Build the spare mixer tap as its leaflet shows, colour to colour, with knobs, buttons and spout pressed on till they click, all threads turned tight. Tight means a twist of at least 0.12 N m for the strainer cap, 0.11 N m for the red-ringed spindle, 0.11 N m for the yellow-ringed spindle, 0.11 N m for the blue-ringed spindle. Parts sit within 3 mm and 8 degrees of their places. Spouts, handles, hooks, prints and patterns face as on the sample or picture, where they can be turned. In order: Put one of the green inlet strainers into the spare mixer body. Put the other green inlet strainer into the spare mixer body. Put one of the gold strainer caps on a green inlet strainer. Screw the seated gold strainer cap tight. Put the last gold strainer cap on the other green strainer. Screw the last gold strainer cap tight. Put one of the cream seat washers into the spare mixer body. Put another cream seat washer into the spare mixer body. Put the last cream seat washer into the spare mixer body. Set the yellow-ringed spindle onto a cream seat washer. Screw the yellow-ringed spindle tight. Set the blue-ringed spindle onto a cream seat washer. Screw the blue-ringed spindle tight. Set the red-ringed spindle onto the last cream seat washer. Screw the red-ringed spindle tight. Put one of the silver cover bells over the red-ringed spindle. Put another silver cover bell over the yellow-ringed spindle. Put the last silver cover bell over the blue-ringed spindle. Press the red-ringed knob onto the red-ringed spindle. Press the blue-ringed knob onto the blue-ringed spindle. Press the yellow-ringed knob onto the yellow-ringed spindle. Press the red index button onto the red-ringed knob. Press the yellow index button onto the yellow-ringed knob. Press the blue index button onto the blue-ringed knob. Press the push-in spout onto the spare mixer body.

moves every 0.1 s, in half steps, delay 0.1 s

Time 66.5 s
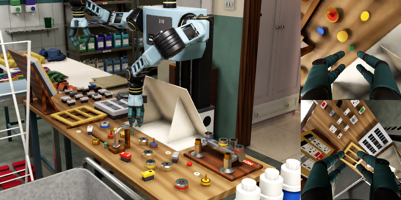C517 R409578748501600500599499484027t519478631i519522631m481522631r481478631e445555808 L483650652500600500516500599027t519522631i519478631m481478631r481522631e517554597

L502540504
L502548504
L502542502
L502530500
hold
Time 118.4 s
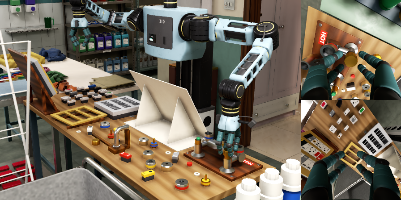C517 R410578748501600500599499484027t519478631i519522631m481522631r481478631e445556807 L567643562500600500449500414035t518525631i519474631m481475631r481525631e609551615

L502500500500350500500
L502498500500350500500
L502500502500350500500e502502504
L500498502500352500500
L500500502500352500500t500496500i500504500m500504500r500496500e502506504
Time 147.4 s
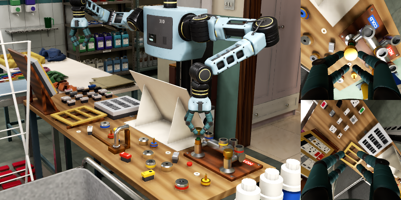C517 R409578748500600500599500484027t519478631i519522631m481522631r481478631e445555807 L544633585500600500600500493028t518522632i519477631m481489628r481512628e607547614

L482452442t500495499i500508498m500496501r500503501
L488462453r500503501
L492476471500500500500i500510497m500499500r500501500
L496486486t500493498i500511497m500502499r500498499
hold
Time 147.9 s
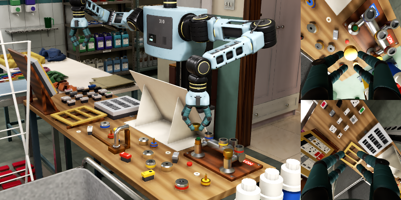C517 R409578748501600500599499484027t519478631i519522631m481522631r481478631e445555807 L540624573500600500600500493029t518522632i519477631m481485629r481515630e604547610

Li500511497
Li500512497m500502500
Lt500493498r500499500
L502500502m500501500 B496500500
B484500500
B468501500
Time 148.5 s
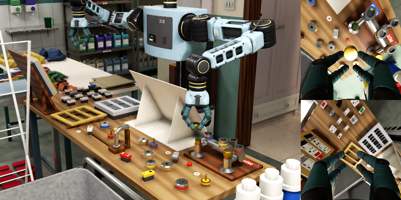C517 R409578748501600500599499484027t519478631i519522631m481522631r481478631e445555808 L540623573500600500600500493028t518522631i519477631m481488629r481512629e604547609

Lt500494498i500510497m500499500r500501500 B457501500
Lm500498500 B456501500
Lt500495499r500502501 B465500500
Lt500493498i500512496m500501500r500499500 B481500500
Lt500491498i500515496m500504499r500496499
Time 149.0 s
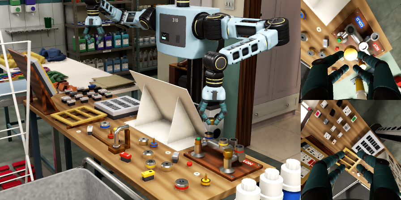C517 R428577760500600499599500484027t519478631i519522631m481522631r481478631e461556818 L558623585499600499600501493029t518522631i519477631m481487629r481513629e620547621

Lt500491497
Li500514496r500497499
Lt500492498i500512496m500499500r500501500
Lt500494499i500511497m500497501r500503501
Li500510497r500504501
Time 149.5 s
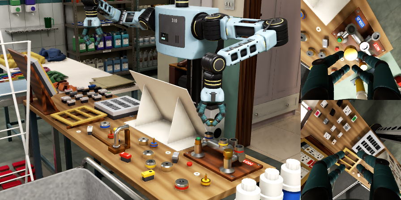C517 R424579758501600500599499484027t519478631i519522631m481522631r481478631e461555819 L555624583500600500600500493028t518522631i519477631m481490628r481510628e620547621

Lm500497501
Li500509497
Lt500494498
hold
Lt500493498i500511497m500501500r500499500
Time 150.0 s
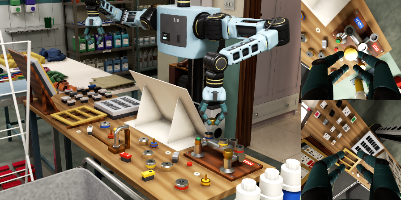C517 R426578759501600500599499484027t519478631i519522631m481522631r481478631e461555819 L556624584500600500600500493029t518522632i519477631m481487629r481513629e620547621

Lt500492498i500513496m500503499r500497499
L499500504t500491497i500515495m500505498r500495498
L489508506r500496499
L477518509t500492498i500514496m500502500r500498500
L464532517
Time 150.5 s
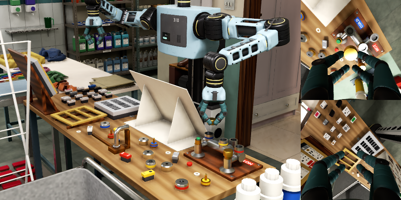C517 R426578760500600500599500484027t519478631i519522631m481522631r481478631e461555819 L556624584500600500600500493028t518521631i519477631m481490628r481510628e620548620

L456540520i500513496m500499500r500501500
L454546522t500493498i500512496m500498500r500502500
L460544519t500494499i500510498m500497501r500504501
L474536514i500510497m500496501
L487524508t500493498i500512496m500499500r500501500
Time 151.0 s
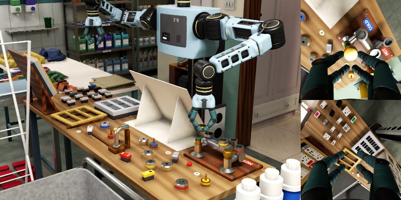C517 R426578759500600500599500484027t519478631i519522631m481522631r481478631e461555819 L547632588500600500600500493028t518522631i519477631m481489628r481511628e613549614

L497512504i500512497
Li500511497
Lt500492498i500513497m500502500r500499500
Lt500491498i500514496r500498500
Li500515495m500503499r500497499
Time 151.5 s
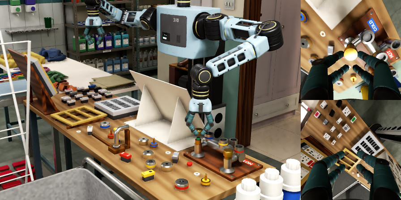C517 R426578759500600500599500484027t519478631i519522631m481522631r481478631e461555819 L545636589500600500600500493028t518522631i519477631m481489628r481512628e611550612

Lt500492498i500514496m500501500r500499500
Lt500493498i500512496m500499500r500501500
Lt500494498i500510497m500496501r500504501
Lt500495499i500508498m500495502r500505502
hold
Lt500493498i500511497m500501500r500499500
L502496498t500492498i500512497
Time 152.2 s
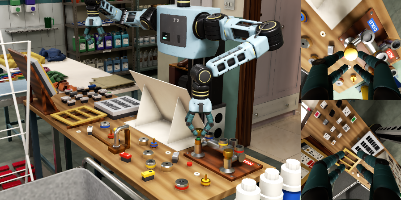C517 R426578759501600500599499484027t519478631i519522631m481522631r481478631e461555819 L545636589500600500600500493029t518522632i519477631m481486630r481514630e611550612

L499490490
L495480476t500493498i500511497m500501499r500499499
L491466461t500494498i500510497m500499500r500501500
L489456447m500498500
L488450439
